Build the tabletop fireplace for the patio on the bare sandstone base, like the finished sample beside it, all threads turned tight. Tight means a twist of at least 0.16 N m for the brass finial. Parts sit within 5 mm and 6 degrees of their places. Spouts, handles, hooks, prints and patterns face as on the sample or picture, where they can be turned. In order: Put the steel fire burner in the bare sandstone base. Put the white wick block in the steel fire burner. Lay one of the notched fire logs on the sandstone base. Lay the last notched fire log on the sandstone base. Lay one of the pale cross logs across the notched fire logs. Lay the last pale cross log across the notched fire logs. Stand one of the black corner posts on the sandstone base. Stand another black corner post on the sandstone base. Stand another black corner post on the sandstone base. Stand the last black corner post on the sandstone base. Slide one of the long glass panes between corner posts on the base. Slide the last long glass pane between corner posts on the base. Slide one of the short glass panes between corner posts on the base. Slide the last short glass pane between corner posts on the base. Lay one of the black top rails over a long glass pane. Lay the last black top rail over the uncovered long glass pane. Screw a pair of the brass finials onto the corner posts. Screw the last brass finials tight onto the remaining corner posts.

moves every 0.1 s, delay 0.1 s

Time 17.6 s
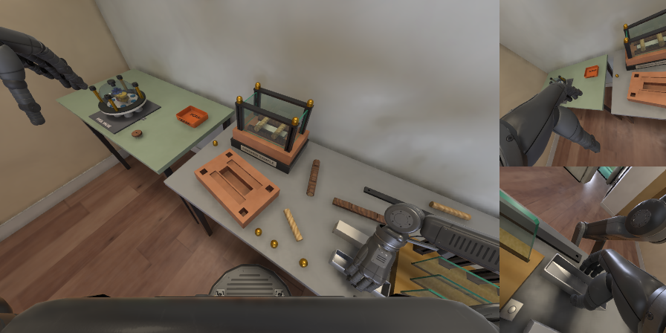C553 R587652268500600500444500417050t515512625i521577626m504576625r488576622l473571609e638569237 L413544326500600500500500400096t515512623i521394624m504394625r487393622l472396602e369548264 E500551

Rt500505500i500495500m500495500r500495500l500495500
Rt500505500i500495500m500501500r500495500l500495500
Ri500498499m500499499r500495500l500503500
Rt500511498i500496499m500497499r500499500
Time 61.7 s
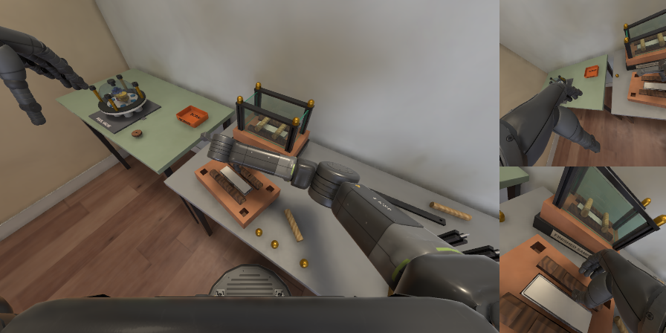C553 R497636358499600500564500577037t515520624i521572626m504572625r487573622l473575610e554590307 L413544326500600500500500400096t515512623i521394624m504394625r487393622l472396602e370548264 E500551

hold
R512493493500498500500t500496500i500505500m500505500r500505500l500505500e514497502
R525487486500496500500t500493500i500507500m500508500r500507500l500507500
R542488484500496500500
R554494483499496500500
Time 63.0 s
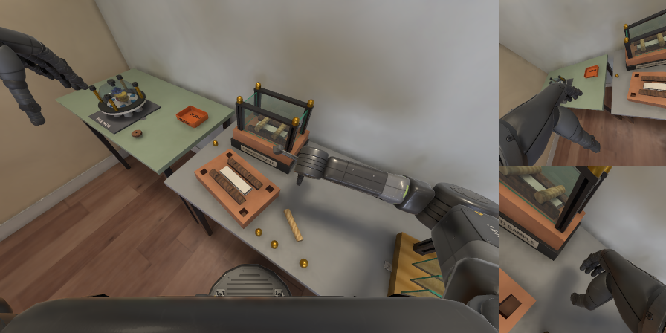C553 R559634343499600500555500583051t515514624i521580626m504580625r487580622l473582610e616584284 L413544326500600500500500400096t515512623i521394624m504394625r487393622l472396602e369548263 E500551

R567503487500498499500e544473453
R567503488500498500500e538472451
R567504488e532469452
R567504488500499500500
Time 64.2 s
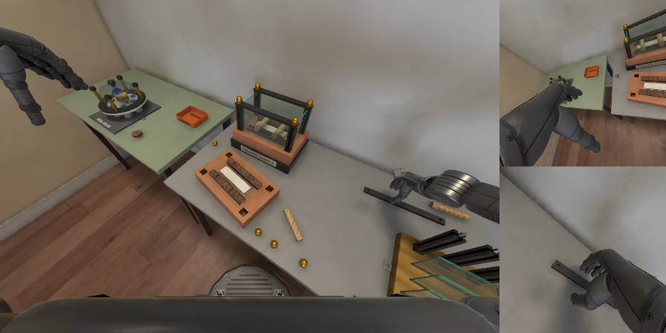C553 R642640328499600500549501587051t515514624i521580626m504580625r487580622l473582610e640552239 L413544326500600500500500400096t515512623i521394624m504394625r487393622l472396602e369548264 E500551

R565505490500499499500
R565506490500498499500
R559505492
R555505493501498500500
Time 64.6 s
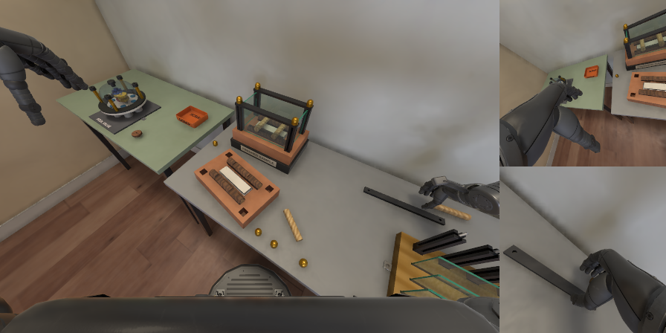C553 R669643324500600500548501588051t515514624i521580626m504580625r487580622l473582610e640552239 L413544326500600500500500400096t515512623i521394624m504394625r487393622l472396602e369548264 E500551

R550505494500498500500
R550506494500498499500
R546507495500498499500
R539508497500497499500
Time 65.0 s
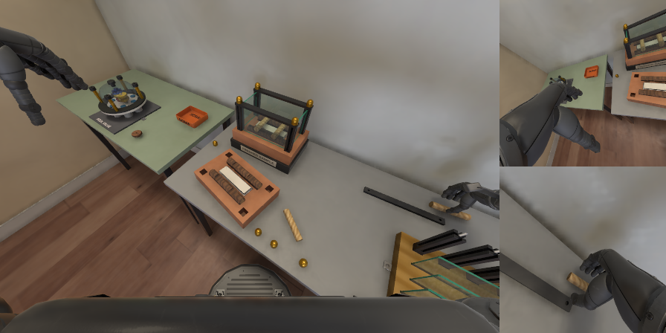C553 R689645321499600500545500589051t515514624i521580626m504580625r487580622l473582610e639560245 L413544326500600500500500400096t515512623i521394624m504394625r487393622l472396602e369548264 E500551

R529508499500497499500
R515505499500498499500
hold
hold
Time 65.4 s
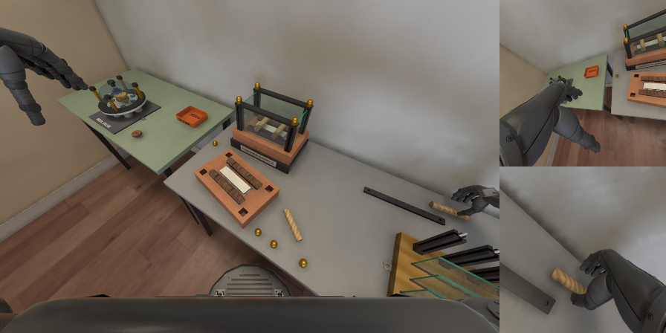C553 R697648321500600500543500590051t515514624i521580626m504580625r487580622l473582610e636568251 L413544326500600500500500400096t515512623i521394624m504394625r487393622l472396602e369548263 E500551

hold
hold
R499499501
R498499501
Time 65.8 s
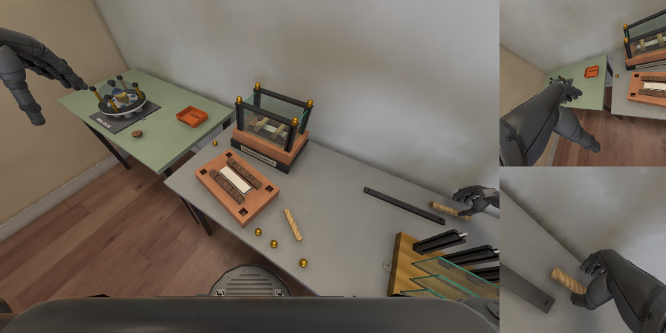C553 R697648321500600500543500590051t515514624i521580626m504580625r487580622l473582610e637568251 L413544326500600500500500400096t515512623i521394624m504394625r487393622l472396602e369548264 E500551

hold
hold
R499505501t500502500i500499500m500499500r500499500
R499511502t500506500i500495500m500495500r500495500l500497500
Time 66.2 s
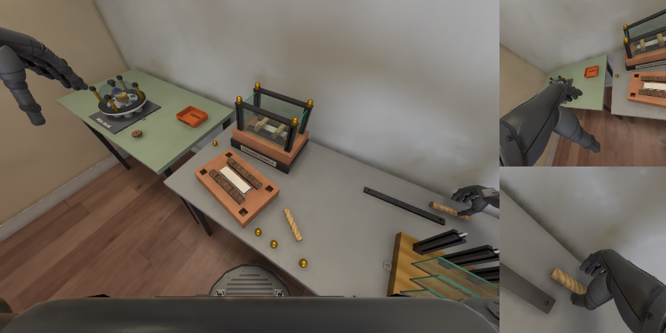C553 R697648321500600500543500590051t515514624i521580626m504580625r487580622l473582610e637567251 L413544326500600500500500400096t515512623i521394624m504394625r487393622l472396602e369548264 E500551

R499516502500499500500
R500516501t500505500i500495500m500495500r500494500l500497500
R499515501t500504500i500494500m500495500r500494500l500497500
R500511500t500504500i500494500m500495500r500494500l500497500
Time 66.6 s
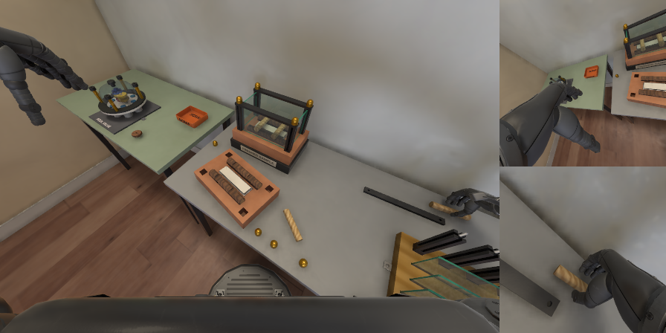C553 R697656322500600500542500591038t516520625i521573626m504574625r487573622l473578610e634575256 L413544326500600500500500400096t515512623i521394624m504394625r487393622l472396602e369548263 E500551

R500505500t499504500i500494500m500495500r500494500l500497500
Rt499504500i500494500m500495500r500494500l500497500
R499498500t500504500i500494500m500495500r500494500l500497500
Rt500505500i500494500m500495500r500494500l500497500
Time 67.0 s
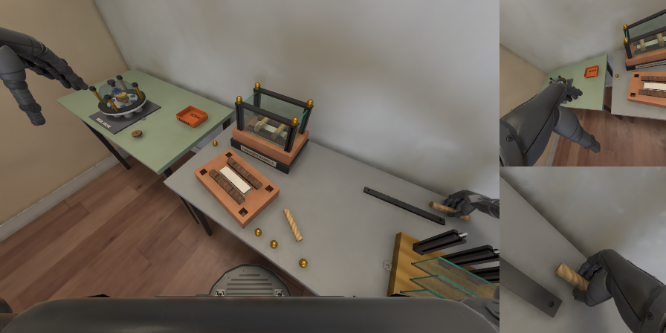C553 R697657322500600500542500591028t515524625i521567626m504568625r487567622l473575610e633577257 L413544326500600500500500400096t515512623i521394624m504394625r487393622l472396602e369548263 E500551

Rt500505500i500494500m500495500r500494500l500496500
Rt500502500m500495500r500494500l500496500
Rt500500499i500499500m500495500r500494500l500496500
Rt500500499i500500499m500495500r500499499l500495500
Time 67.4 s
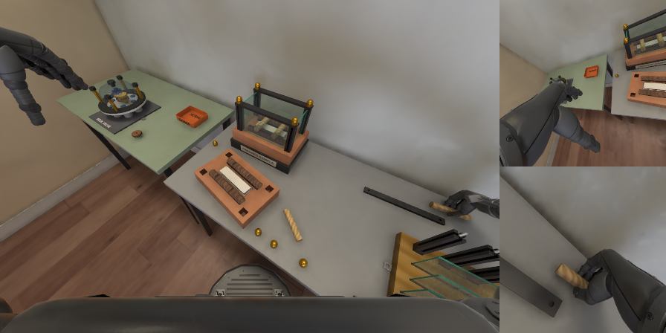C553 R697657321500600500542500591022t515525625i521562626m504562626r487560622l472570610e633576257 L413544326500600500500500400096t515512623i521394624m504394625r487393622l472396602e369548264 E500551

Rm500494499l500495500
Rt500506499i500496499m500500499r501498499l500492500
Rt500512498i500493499m500499499r501499500l500490500
Rt501517496i500491498m500498498
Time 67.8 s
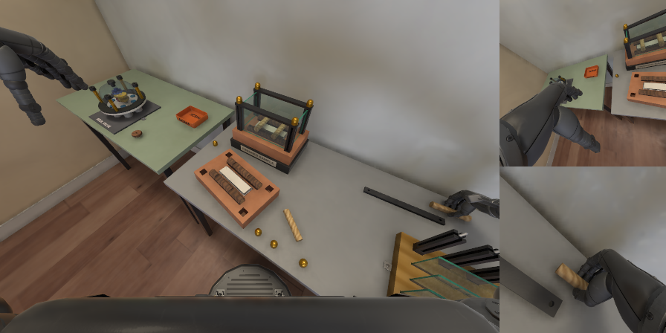C553 R697657321500600500542500591021t515525624i521561626m504561625r488559622l472561610e633576257 L413544326500600500500500400096t515512623i521394624m504394625r487393622l472396602e369548264 E500551

Rt501517496i500491497m500496498r500498499
R496492502i500490497e506487495
R488481506500498500500
R475475508500496500500
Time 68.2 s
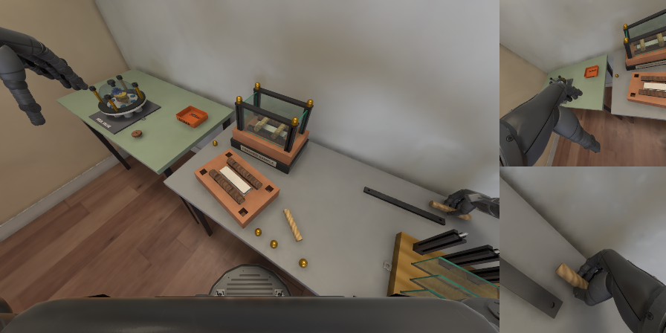C553 R695654322500600500541500591019t515526624i521561626m504560625r487559621l472557610e635571254 L413544326500600500500500400096t515512623i521394624m504394625r487393622l472396602e369548263 E500551

R458477510500494500500
R445480511500492500500
R436483513500490501500
R432485513500489501500
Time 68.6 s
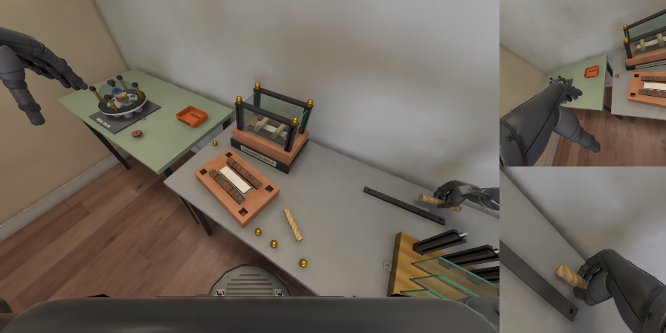C553 R679647326501600500533500594019t515526625i521561626m504560625r487558621l472557610e639560246 L413544326500600500500500400096t515512623i521394624m504394625r487393622l472396602e369548264 E500551

R430486513500488501500
R430487512500488501500
R430487512500489501500
R430488512500489500500
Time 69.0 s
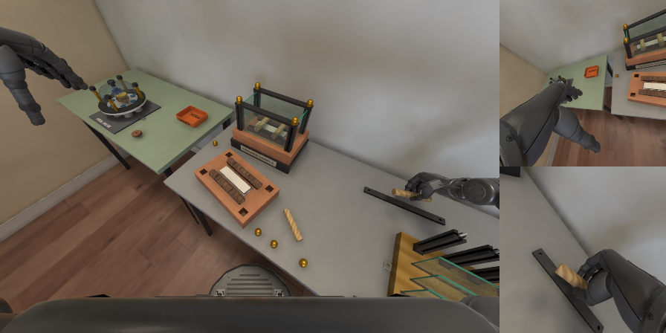C553 R647641332500600500515500599019t515526625i521561626m504560625r487558621l472557610e640554241 L413544326500600500500500400096t515512623i521394624m504394625r487393622l472396602e369548264 E500551

R431488512500489500500
R431489512500489501500
R431490511500488501500
R430491511500488500500
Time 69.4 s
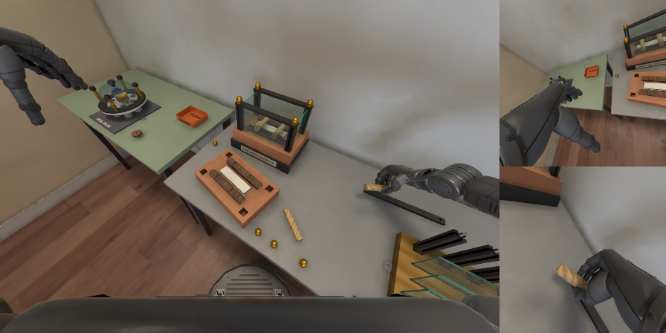C553 R619637337500600500499500600019t515526625i521561626m504560625r487558621l472557610e639556244 L413544326500600500500500400096t515512623i521394624m504394625r487393622l472396602e369548264 E500551

R430491510500488500500
R431491510500489501500e493518527
R432492510499489501500e491518531
R432492510500488500500e488519535
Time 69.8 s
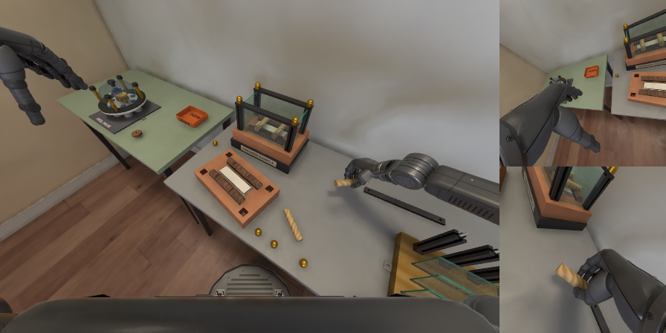C553 R594634340500600500485500599019t515526625i521561626m504560625r487558621l472557610e638561251 L413544326500600500500500400096t515512623i521394624m504394625r487393622l472396602e369548264 E500551

R430493510500488500500
R431494510500488500500
R432494510500488501500
R431494509500488501500
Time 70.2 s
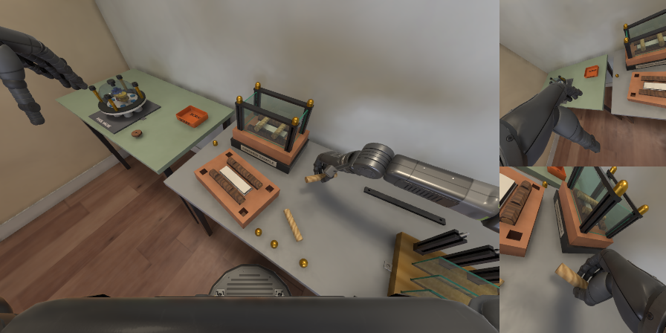C553 R565632345500600500468500595019t515526625i521561626m504560625r487558621l472557610e632570266 L413544326500600500500500400096t515512623i521394624m504394625r487393622l472396602e369548264 E500551

R432495508500489500500t500516496i499489497m501497500e466518544
R432496508500489500500e462515544
R431497509501488500500e458513542
R431498508500488501500e455512539
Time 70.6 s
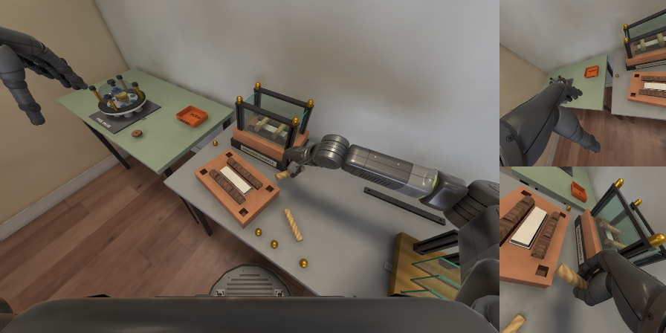C553 R536630348500600499452501588019t515526625i521561626m504560626r487558621l472557610e618578284 L413544326500600500500500400096t515512623i521394624m504394625r487393622l472396602e369548263 E500551

R432497508500488501500e451509537
R432499508500488500500e448507534
R432500509501488500500e445505530
R434501509501489501500e445503525
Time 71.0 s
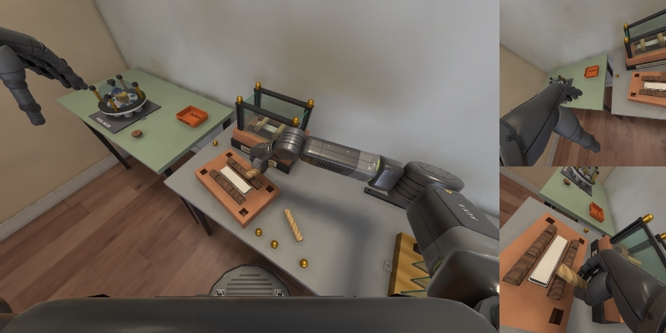C553 R508630352500600499438501578019t515526625i521561626m504560626r487558621l472557610e598582300 L413544326500600500500500400096t515512623i521394624m504394625r487393622l472396602e370548263 E500551

R439503509501489501500
R448506509501491501500
R462510508501493501500
R476511507500496501500
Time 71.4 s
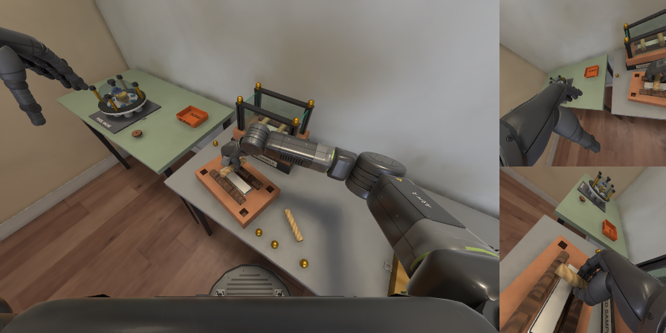C553 R484633356500600500427500568019t515526625i521561626m504560626r487558621l472557610e577584309 L413544326500600500500500400096t515512623i521394624m504394625r487393622l472396602e370548263 E500551

R490507504500498500500
hold
hold
hold
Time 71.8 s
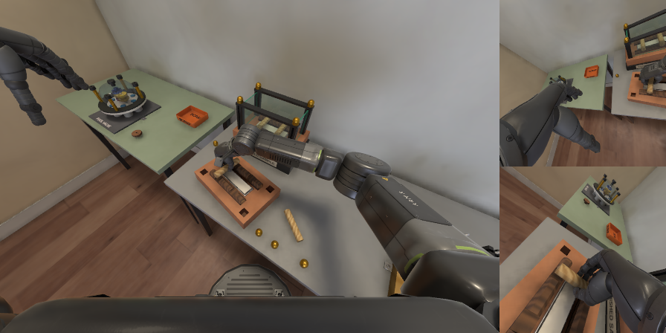C553 R479635358500600499425500566019t515526625i521561626m504560626r487558621l472557610e569585310 L413544326500600500500500400096t515512623i521394624m504394625r487393622l472396602e370548263 E500551

hold
hold
Rt502516496i499489496m500496498r500499500
R502499498
hold
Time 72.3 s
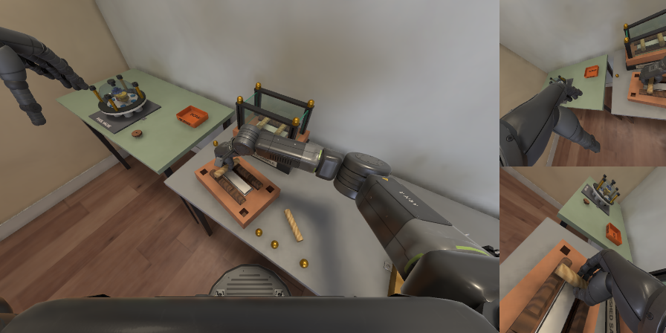C553 R479635358500600500425500566019t515526625i521560626m504560626r487558621l472557610e570585309 L413544326500600500500500400096t515512623i521394624m504394625r487393622l472396602e370548263 E500551

R502498499
hold
hold
R501502499
R502505499
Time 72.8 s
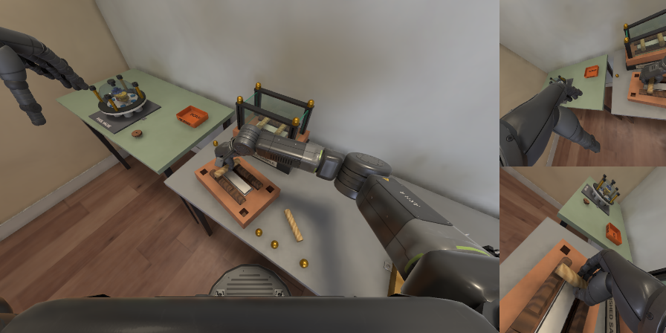C553 R479636358500600500425500566019t515526625i521560626m504560626r487558621l472557610e570585309 L413544326500600500500500400096t515512623i521394624m504394625r487393622l472396602e370548263 E500551

R502507499
R501507500
R501506499
R501504499
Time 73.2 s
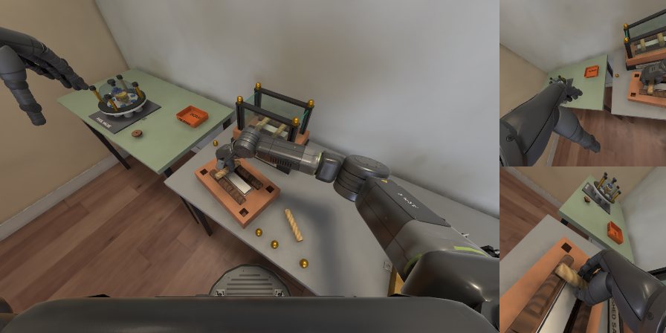C553 R480639358500600500425500566019t515526625i521560626m504560626r487558621l472557610e569586309 L413544326500600500500500400096t515512623i521394624m504394625r487393622l472396602e370548263 E500551

hold
R501500499
hold
hold
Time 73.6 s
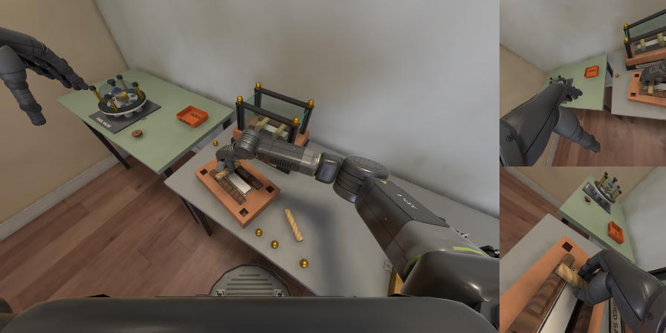C553 R480640358500600500425500566019t515526625i521560626m504560626r487558621l472557610e569587309 L413544326500600500500500400096t515512623i521394624m504394625r487393622l472396602e370548263 E500551

hold
Rt500508498i500494498m500499499
R501498499t499500500i500499500m500500501r500499500
Rt500499500i500501500m500501500r500501500l500501500
Rt500499500i500502500m500502500r500502500l500502500
R501497499t500499500i500502500m500503500r500503500l500503500
R501494499t500498500i500503500m500503500r500504500l500504500
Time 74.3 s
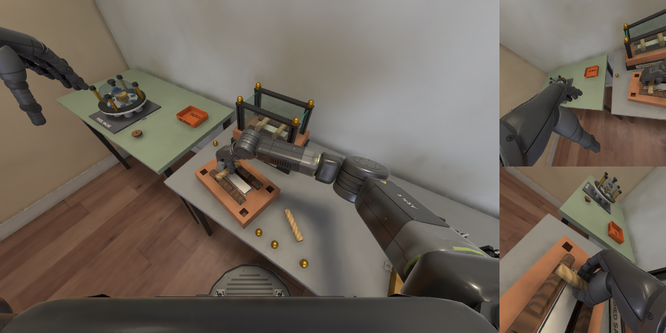C553 R480640358500600500425500566023t515524625i521563626m504562626r487559622l472558610e569587309 L413544326500600500500500400096t515512623i521394624m504394625r487393622l472396602e370548263 E500551

R501491499t500493500i500510500m500510500r500510500l501509500
R501489499t500495499i500509499r500510500l500511500
R501485499t500499499r500509500
R501480499t500502500l500508500
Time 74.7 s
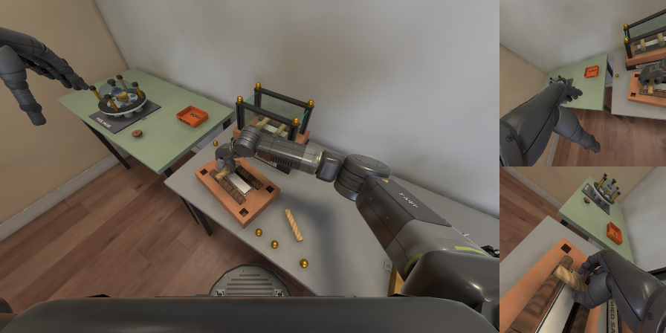C553 R480636358500600500425500566037t515519624i521571626m504571626r487569622l472568610e570586309 L413544326500600500500500400096t515512623i521394624m504394625r487393622l472396602e370548263 E500551

R501478500t500503500
R501477499e501487506
R501477499
R501480499
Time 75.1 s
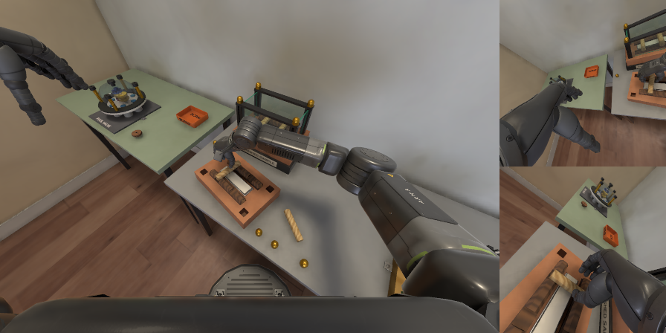C553 R480626358500600500425500566036t515521624i521572625m504572626r487572622l473574610e571580311 L413544326500600500500500400096t515512623i521394624m504394625r487393622l472396602e370548263 E500551

R501487499
hold
hold
hold
B500503496
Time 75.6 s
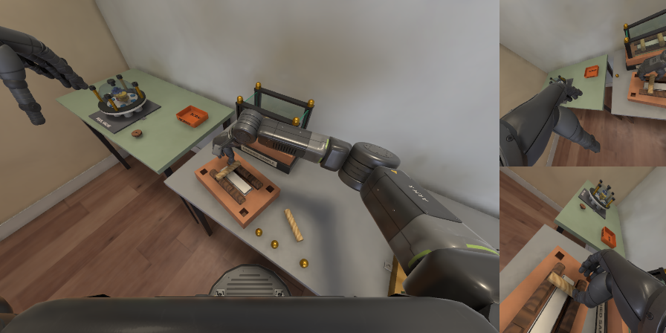C553 R480623358500600500425500566036t515522624i521572625m504572626r487572622l473574610e571579312 L413544326500600500500500400096t515512623i521394624m504394625r487393622l472396602e370548263 E500551

B502510483
B504520465
B506530450
B508536440
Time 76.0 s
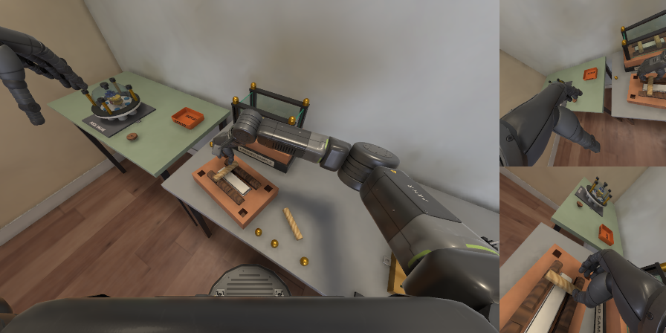C553 R479623358500600500425500566036t515522624i521572625m504572626r487572622l473574610e569579312 L413543326500600500500500400096t515512623i521394624m504394625r487393622l472396602e368548264 E500551

B508538438
B508536440
B506530450
B505520465
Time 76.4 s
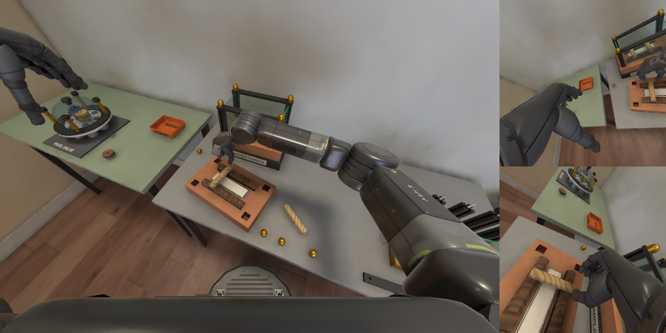C553 R480624358500600500425500566036t515522624i521572625m504572626r487572622l473574610e572579311 L413544326501600500500500400096t515512623i521394624m504394625r487393622l472396602e371548266 E500551

B502510482
hold
hold
hold
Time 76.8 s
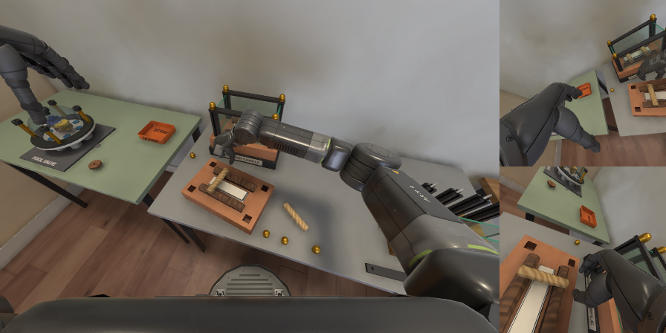C553 R481623358500600500425500566036t515522624i521572625m504572626r487572622l473574610e572579311 L414544325500600500500500400096t515512623i521394624m504394625r487393622l472396602e371548264 E500551

hold
hold
hold
hold
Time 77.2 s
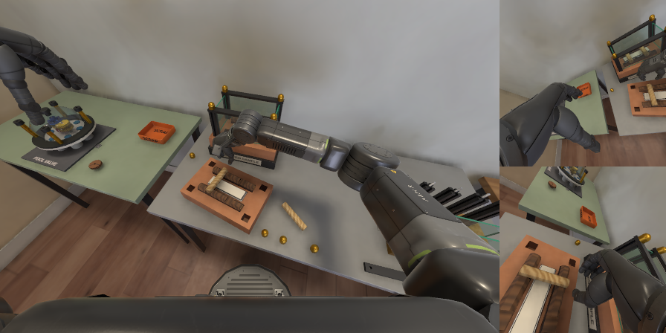C553 R479624358500600500425500566036t515522624i521572625m504572626r487572622l473574610e571579312 L413544326500600500500500400096t515512623i521394624m504394625r487393622l472396602e370548263 E500551

hold
hold
hold
R513499493500494500500t500496500i500504500m500504499r500504500l500505500
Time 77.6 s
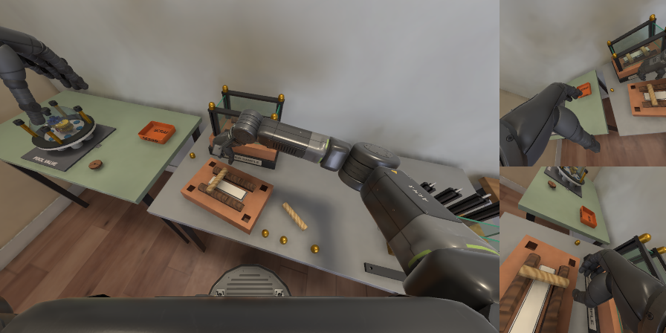C553 R480623358500600500425500566036t515522624i521572625m504572626r487572622l473574610e571579312 L413544326500600500500500400096t515512623i521394624m504394625r487393622l472396602e370548264 E500551

R526500487500488500500t500492500i500508500m500508499r500508500l500508500
R538502479500483500500i500507500m500507500
R543506473500478500500
R547510469500475500500
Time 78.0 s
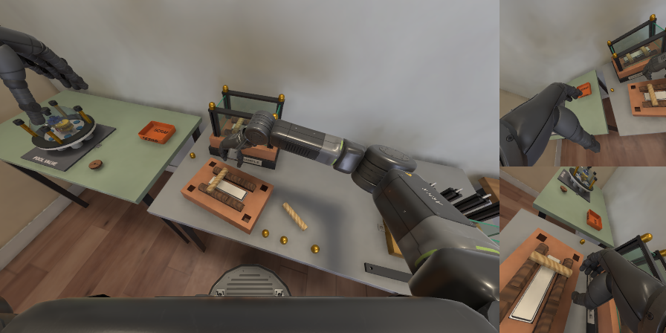C553 R491624352500600500414500552050t515515624i521579625m504579625r487580622l472581610e586580307 L413544326500600500500500400096t515512623i521394624m504394625r487393622l472396602e370548263 E500551

R549512467500472501500
R549513466499472500500
R549514466499471500500
R549517466499471500500
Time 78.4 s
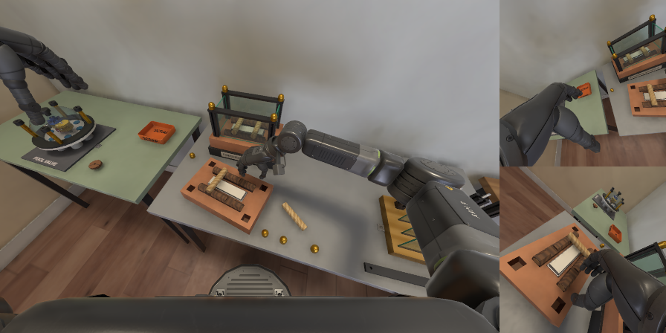C553 R508629341500600501402500520051t515514624i521580625m504580626r487580622l473582610e600580300 L413544326500600500500500400096t515512623i521394624m504394625r487393622l472396602e370548263 E500551

R548518467499472500500
R547520466499472500500
R546521467500472500500e522498479
R543521470500473500500
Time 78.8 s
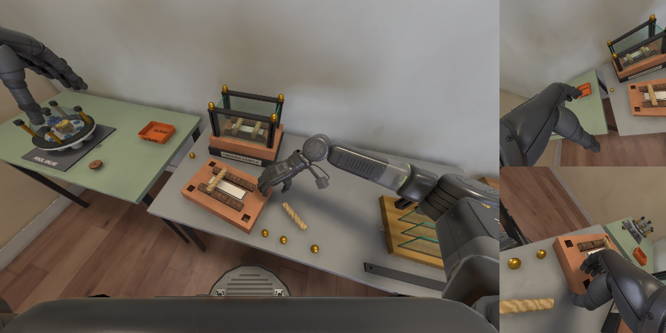C553 R527636327500600500402500480051t515514624i521580625m504580626r487580622l473582610e612581290 L413544326500600500500500400096t515512623i521394624m504394625r487393622l472396602e370548263 E500551

R537519474499476500500
R529518480499480500500
R521516486499483499500
R511510493500490499500
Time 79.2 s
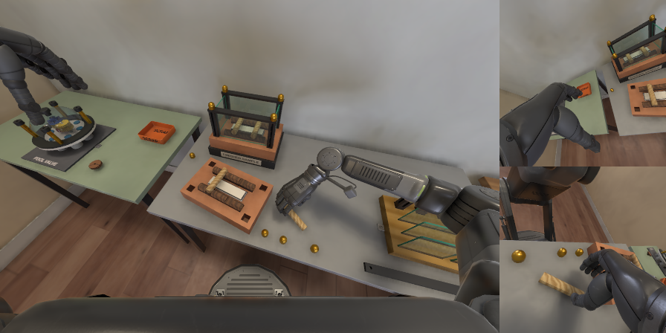C553 R543645316499600500416499446051t515514624i521580625m504580626r487580622l473582610e618582282 L413544326500600500500500400096t515512623i521394624m504394625r487393622l472396602e369548264 E500551

R504504497500496500500
hold
hold
hold
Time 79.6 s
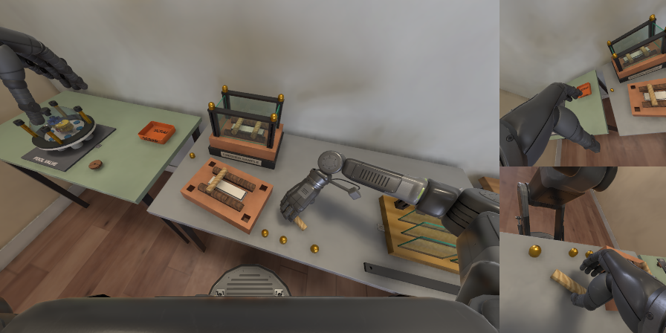C553 R545647314500600500420500441051t515514624i521580625m504580626r487580622l473582610e618582282 L413544326500600500500500400096t515512623i521394624m504394625r487393622l472396602e369548263 E500551

hold
hold
R500499501
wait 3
R500506500t500506500i500495500m500495500r500495500l500497499
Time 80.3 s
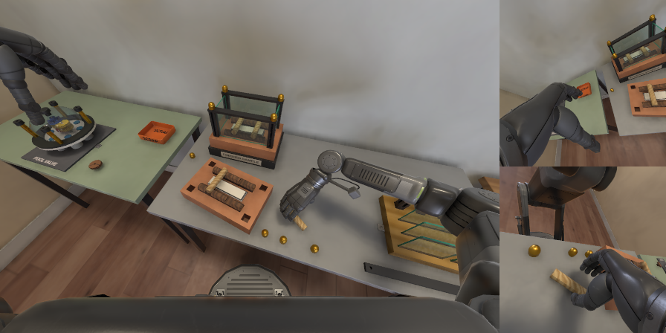C553 R545647315500600500420500441051t515514624i521580625m504580626r487580622l472582610e618582282 L413544326500600500500500400096t515512623i521394624m504394625r487393622l472396602e370548263 E500551

R500513500
R500517499t500506500i500495500m500494500r500495500l500497500
R500518499t500504500i500495500m500494500r500495500l500495500
R501516499t500504500i500495500m500494500r500495500l500494500
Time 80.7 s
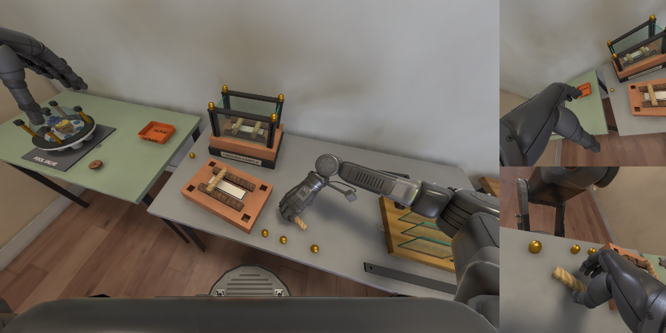C553 R545654315500600500419500441039t515520624i521574625m504573626r487574622l472578609e617585282 L413544326500600500500500400096t515512623i521394624m504394625r487393622l472396602e370548263 E500551

R501512499i500495500m500494500r500495500
R501506499t500503500i500495500m500494500r500495500l500495500
Rt500504500i500495500m500494500r500495500l500495500
Ri500495500m500494500r500495500l500495500
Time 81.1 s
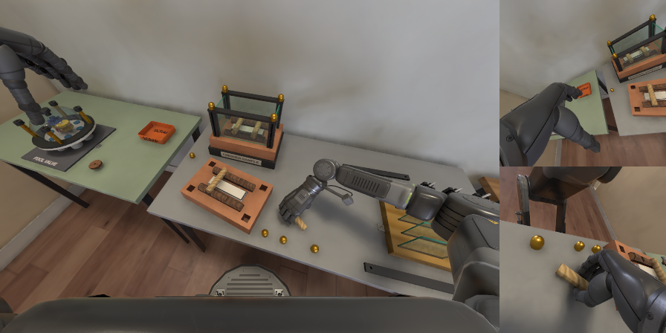C553 R545657315500600500419500441029t515523624i521569625m504566626r487569622l472572609e616586282 L413544326500600500500500400096t515512623i521394624m504394625r487393622l472396602e370548263 E500551

R500499500t500504500i500495500m500494500r500495500l500495500
Rt500504500i500495500m500494500r500495500l500495500
Rt499500500i500495500m500499499r500495500l500495500
Ri500495500m500500499r500495500l500495500
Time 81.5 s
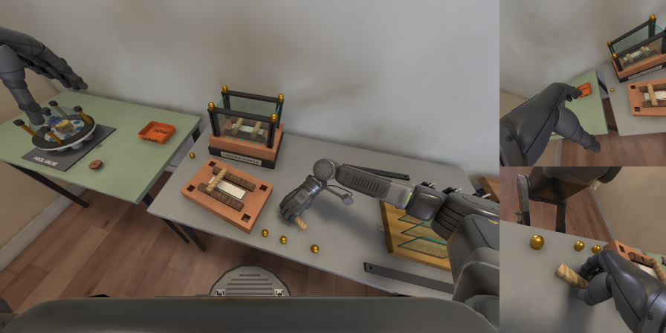C553 R545657315500600500420500441022t516526625i521563625m504561626r487563622l472565609e616586282 L413544326500600500500500400096t515512623i521394624m504394625r487393622l472396602e370548263 E500551

Rt500505499i500499500m500497499r500493500l500493500
Rt501512498i500497499m500495499
Rt501518496i500495498m500494499r500498499
Rt501518495m500495498r501497499
